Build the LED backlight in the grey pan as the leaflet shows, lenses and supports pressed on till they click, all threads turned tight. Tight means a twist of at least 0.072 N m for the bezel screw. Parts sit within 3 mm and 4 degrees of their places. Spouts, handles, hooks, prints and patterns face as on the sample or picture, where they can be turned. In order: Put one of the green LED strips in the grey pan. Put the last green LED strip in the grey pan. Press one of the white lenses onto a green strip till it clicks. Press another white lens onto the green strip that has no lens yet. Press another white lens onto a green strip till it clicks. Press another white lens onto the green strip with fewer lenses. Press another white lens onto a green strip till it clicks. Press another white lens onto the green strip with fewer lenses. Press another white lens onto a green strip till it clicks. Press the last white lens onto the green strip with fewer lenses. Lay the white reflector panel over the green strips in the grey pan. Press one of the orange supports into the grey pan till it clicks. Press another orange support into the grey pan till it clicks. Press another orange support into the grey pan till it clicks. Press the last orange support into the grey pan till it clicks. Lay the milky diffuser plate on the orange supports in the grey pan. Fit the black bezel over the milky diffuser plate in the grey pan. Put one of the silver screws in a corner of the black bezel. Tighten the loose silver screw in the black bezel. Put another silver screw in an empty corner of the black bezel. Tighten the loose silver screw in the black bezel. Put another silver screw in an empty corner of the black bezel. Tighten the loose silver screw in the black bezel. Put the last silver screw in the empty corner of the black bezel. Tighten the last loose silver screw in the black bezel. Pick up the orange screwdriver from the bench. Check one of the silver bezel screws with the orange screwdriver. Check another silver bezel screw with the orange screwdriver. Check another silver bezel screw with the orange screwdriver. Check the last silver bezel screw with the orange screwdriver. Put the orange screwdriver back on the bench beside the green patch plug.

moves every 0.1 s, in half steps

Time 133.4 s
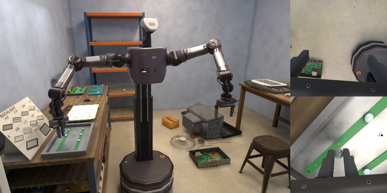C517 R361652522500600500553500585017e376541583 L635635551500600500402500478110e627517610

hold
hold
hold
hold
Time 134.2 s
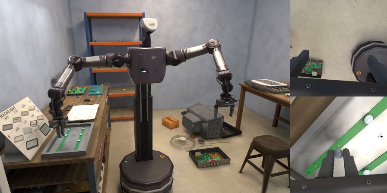C517 R361652522500600500553500585017e376541583 L634634551500600500402500478110e627517609

R502508504
R503514502
R503510502
R500502503
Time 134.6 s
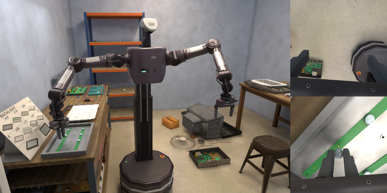C517 R361654522500600500553500585017e376543583 L634634551500600500402500478110e627517609

hold
hold
R500516503
R500532503
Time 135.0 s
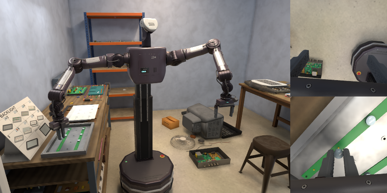C517 R361657522500600500553500585017e376545582 L634634551500600500402500478110e627517609

R500530503
R499520502
R500514503
R502512504
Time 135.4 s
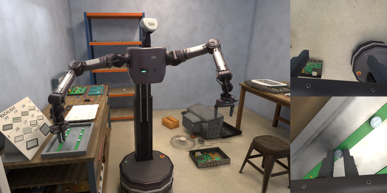C517 R361662522500600500553500585017e377550582 L634634551500600500402500478110e627517609

R500510503
R500512503
R500514503
hold
hold
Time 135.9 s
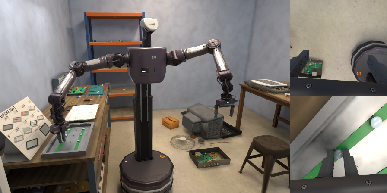C517 R361662522500600500553500585017e377551582 L635635551500600500402500478110e627517609

R500506503
R500500503500500500510
R500498503
hold
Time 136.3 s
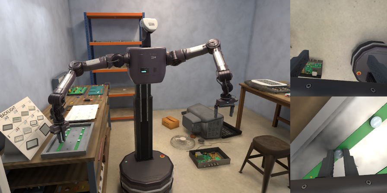C517 R361662522500600500553500585017e377550582 L634634551500600500402500478110e627517609

hold
hold
hold
R500494503
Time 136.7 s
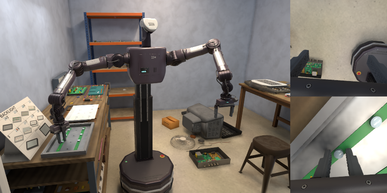C517 R361662522500600500553500585027e377550582 L634634551500600500402500478110e627517609

R500478503
R500462503500498500500
R499458509500490500500
R494464515500482500500
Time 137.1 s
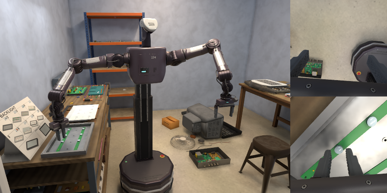C517 R361657522500600500552500585027e376544583 L634634551500600500402500478110e627517609

R489478522500476500500
R488492521500472500500
R490498517500476500500
R494498513500482500500
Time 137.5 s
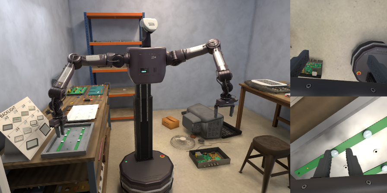C517 R358653526499600500534500594027e376537583 L634634551500600500402500478110e627517609

hold
hold
hold
R500498503 B499500498
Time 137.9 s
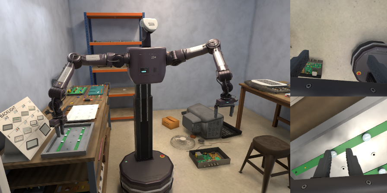C517 R358653527500600500530500595027e376537583 L634634551500600500402500478110e627517609

B495499492
B490497484
B484496475
B478495466
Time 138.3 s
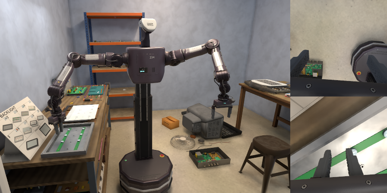C517 R350653540499600501536500593027e372536593 L627635547500600500401500484110e624517607

B473494458
B469493451
B465493445
B461493439
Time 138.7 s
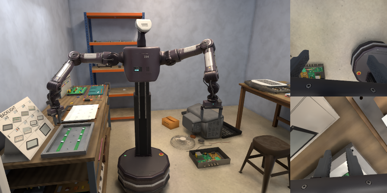C517 R331653578500600501550500587027e362536625 L606634542500600500400500500110e614517602

B458492434
B455491429
B452491425
B451491422
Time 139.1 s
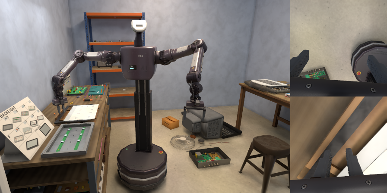C517 R316653636500600500568500573027e356536673 L576634540500600500402500522110e597517597

B450491420
B449491419
B448491419
B449491420
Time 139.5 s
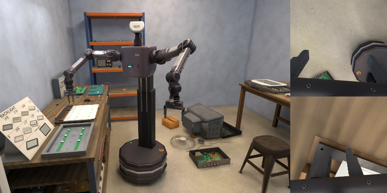C517 R314653703500600500584500554027e363536729 L543634546500600500411500545110e577517595

B450491422
B452492425
B455492428
B458492432
